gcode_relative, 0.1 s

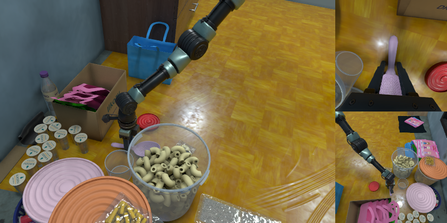R 506 55 12, 0 0 -100, -61 -79 0, 33. Camera 656 654 800, -33 -65 -69, -91 40 7

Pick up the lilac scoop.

G91 G1 X-0.1 Y-0.4 Z0.0 A0.2 B-0.1 C-0.2 S0.3
